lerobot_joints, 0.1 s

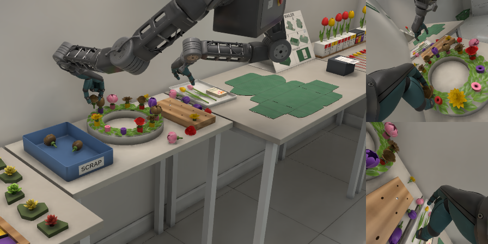R joints -17 18 -37 120 -43 -95 43, 313 -213 146, -15 -48 -87, 95 -30 0, 47, tips 15 4 125, 15 89 125, 6 44 75, -10 41 66. L joints 40 13 -38 51 70 -84 -97, 547 118 123, 0 0 -100, 35 94 0, 18, tips 15 -24 124, 15 -68 125, 6 -45 65, -10 -41 58. Torso joints 532. Base. Camera -508 1560 866, 38 -82 -43, -90 -44 4
{"right_j1.pos": -17.3, "right_j2.pos": 17.9, "right_j3.pos": -37.0, "right_j4.pos": 120.2, "right_j5.pos": -43.5, "right_j6.pos": -95.2, "right_j7.pos": 43.4, "right_grip.pos": 49, "right_thumb_x.pos": 15.3, "right_thumb_y.pos": 4.0, "right_thumb_z.pos": 124.6, "right_index_x.pos": 15.5, "right_index_y.pos": 88.8, "right_index_z.pos": 125.4, "right_middle_x.pos": 5.9, "right_middle_y.pos": 43.9, "right_middle_z.pos": 74.6, "right_ring_x.pos": -9.9, "right_ring_y.pos": 40.6, "right_ring_z.pos": 65.8, "left_j1.pos": 40.4, "left_j2.pos": 13.2, "left_j3.pos": -37.6, "left_j4.pos": 50.8, "left_j5.pos": 70.0, "left_j6.pos": -84.0, "left_j7.pos": -96.7, "left_grip.pos": 19, "left_thumb_x.pos": 15.0, "left_thumb_y.pos": -23.8, "left_thumb_z.pos": 124.1, "left_index_x.pos": 15.1, "left_index_y.pos": -68.4, "left_index_z.pos": 125.4, "left_middle_x.pos": 6.5, "left_middle_y.pos": -44.6, "left_middle_z.pos": 64.6, "left_ring_x.pos": -10.0, "left_ring_y.pos": -41.4, "left_ring_z.pos": 57.7, "t1.pos": 531.7, "forward.pos": 0.0, "left.pos": 0.0, "turn_left.pos": 0.0}

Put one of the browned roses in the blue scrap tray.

{"right_j1.pos": -17.3, "right_j2.pos": 17.8, "right_j3.pos": -37.2, "right_j4.pos": 120.2, "right_j5.pos": -43.6, "right_j6.pos": -95.2, "right_j7.pos": 43.4, "right_grip.pos": 49, "right_thumb_x.pos": 15.2, "right_thumb_y.pos": 4.1, "right_thumb_z.pos": 124.6, "right_index_x.pos": 15.5, "right_index_y.pos": 89.0, "right_index_z.pos": 125.4, "right_middle_x.pos": 6.0, "right_middle_y.pos": 43.9, "right_middle_z.pos": 74.7, "right_ring_x.pos": -9.9, "right_ring_y.pos": 40.6, "right_ring_z.pos": 65.8, "left_j1.pos": 39.0, "left_j2.pos": 15.5, "left_j3.pos": -36.4, "left_j4.pos": 53.5, "left_j5.pos": 70.3, "left_j6.pos": -83.8, "left_j7.pos": -94.9, "left_grip.pos": 3, "left_thumb_x.pos": 15.7, "left_thumb_y.pos": -30.3, "left_thumb_z.pos": 123.0, "left_index_x.pos": 15.4, "left_index_y.pos": -62.6, "left_index_z.pos": 124.1, "left_middle_x.pos": 6.5, "left_middle_y.pos": -44.7, "left_middle_z.pos": 64.6, "left_ring_x.pos": -9.9, "left_ring_y.pos": -41.4, "left_ring_z.pos": 58.1, "t1.pos": 531.7, "forward.pos": -0.1, "left.pos": 0.0, "turn_left.pos": 0.0}
